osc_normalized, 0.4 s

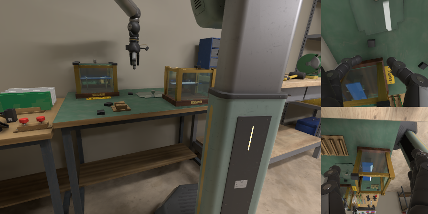R 415 -223 1074, -10 29 -95, -93 -38 -1, 126, tips 0 -75 145, 23 74 147, 0 74 147, -23 74 147. L 511 373 972, 0 0 -100, -100 2 0, 46, tips 0 32 145, 23 -103 129, 0 -31 146, -23 -103 129. Base. Camera -588 359 1027, 95 -15 -29, -14 -99 3

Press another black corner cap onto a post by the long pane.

[0.000, 0.005, 0.001, 0.000, 0.000, 0.000, -1.00, 0.000, 0.000, 0.000, 0.000, 0.000, 0.000, 0.000, 0.000, 0.000, 0.000, 0.000, 0.000, 0.025, 0.185, -0.522, 0.003, -0.004, 0.147, 0.27, 0.000, 0.000, 0.000, 0.000, 0.000, 0.000, 0.000, 0.000, 0.000, 0.000, 0.000, 0.000, 0.000, 0.000, 0.000]
